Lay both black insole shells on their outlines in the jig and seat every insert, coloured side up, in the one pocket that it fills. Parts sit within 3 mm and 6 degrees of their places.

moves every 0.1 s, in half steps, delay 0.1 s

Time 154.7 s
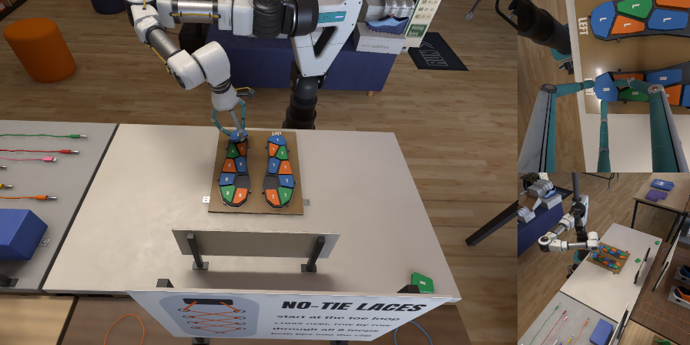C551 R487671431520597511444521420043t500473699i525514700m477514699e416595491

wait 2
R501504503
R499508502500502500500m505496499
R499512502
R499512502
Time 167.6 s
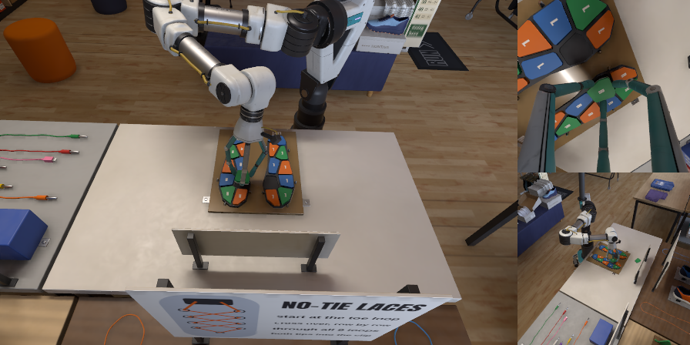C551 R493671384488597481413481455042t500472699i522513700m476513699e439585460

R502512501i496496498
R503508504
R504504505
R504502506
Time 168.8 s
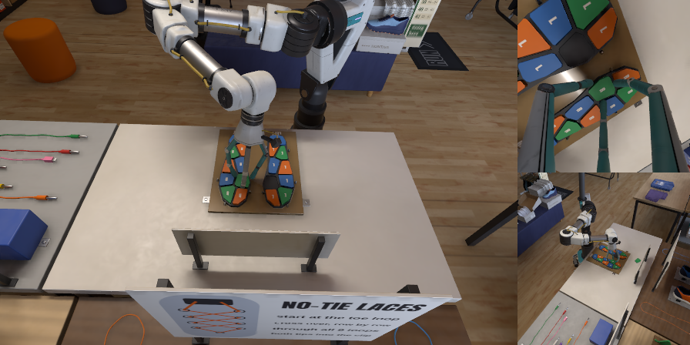C551 R493674384488597481413481455047t500469699i525514700m474514699e439585459

R502496501m498501500
R500488500506500496500m497501500
R500478500513500493500m498501500e499508497
R499466497516500490500i502501500
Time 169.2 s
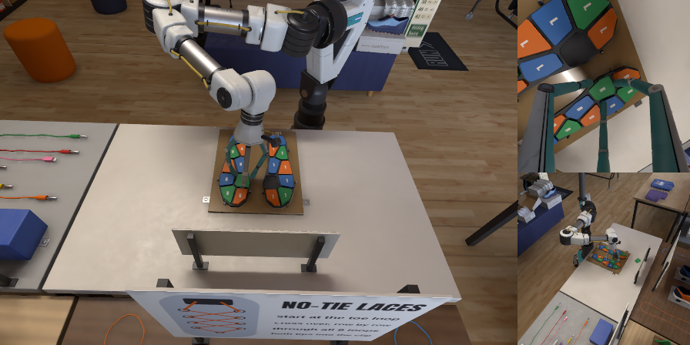C551 R493673384489598483413483454049t500469699i526514700m472515699e439585459

R501460498516500490500t500499500m501500500
R501464498514500489500i502501500
R500474500514500491500
R498484499m500501500
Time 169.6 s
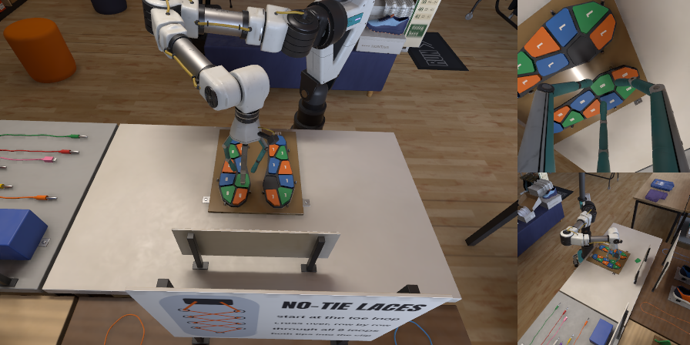C551 R493667384496600493412493453051t500468699i528515700m472515699e439585458

R500492500
hold
hold
hold
R508498488504492497500
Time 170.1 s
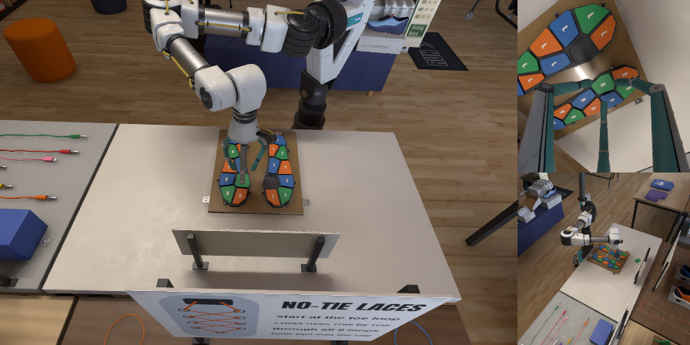C551 R493666384497600495412495453052t500468699i528516700m472516699e439585457

R518498473509480496500t500502500i497499500m502499500
R535498446509460496500t500508500i492496500m507496500
R551498423505442498500t500511500i489494500m510494500e521524389
R567498400503430499500t500511500i489494500m510494500e533530366
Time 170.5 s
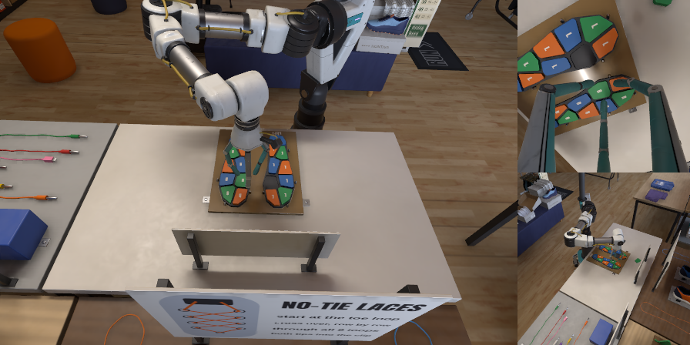C551 R497666378500600499420500439040t500474699i523513700m477514699e440586450

R578498383500426500500t500511500i495497500m510494500e545536355
R585500375500424500500t500504500i495497500m504498500e558538352
R585502375497424501500t500504500m504498500e567542361
R578512387497426501500t500503499i493496498m505497498
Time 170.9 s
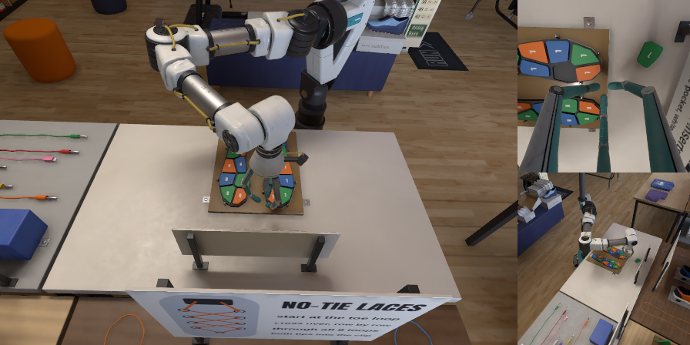C551 R511666357500600501456501410018t500485699i514508700m487508699e448592425

R568522402497430501500t500501500i499499500m501499500
R550524429498444499500
R533520454498460499500t500499501
R516510477
